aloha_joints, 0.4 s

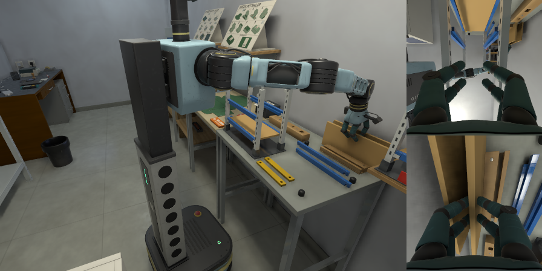R joints 86 41 -106 49 -84 60 19, 644 -399 898, 24 -4 -97, -95 17 -24, 4, tips 19 -9 131, 19 10 131, -19 11 131, -19 -9 131. L joints 58 66 -61 92 -33 78 4, 449 177 1075, -17 -92 -34, 98 -18 0, 30, tips 18 23 131, 19 -23 131, -19 -23 131, -19 23 131. Torso joints 730. Base. Camera -312 -763 1350, 44 76 -47, 86 -52 -3
[1.021, 1.145, -1.072, 1.606, -0.575, 1.359, 0.073, 0.27, 0.018, 0.023, 0.131, 0.019, -0.023, 0.131, -0.019, -0.023, 0.131, -0.019, 0.023, 0.131, 1.499, 0.714, -1.858, 0.847, -1.468, 1.048, 0.329, 0.03, 0.019, -0.009, 0.131, 0.019, 0.010, 0.131, -0.019, 0.011, 0.131, -0.019, -0.009, 0.131, 0.730, 0.000, 0.000, 0.000]

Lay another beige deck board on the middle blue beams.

[1.018, 1.146, -1.073, 1.607, -0.575, 1.357, 0.069, 0.27, 0.018, 0.023, 0.131, 0.019, -0.023, 0.132, -0.019, -0.023, 0.131, -0.019, 0.023, 0.131, 1.591, 0.749, -1.908, 0.922, -1.448, 1.085, 0.358, 0.00, 0.018, 0.025, 0.106, 0.019, -0.037, 0.087, -0.019, -0.036, 0.088, -0.019, 0.035, 0.088, 0.732, 0.000, 0.000, 0.000]
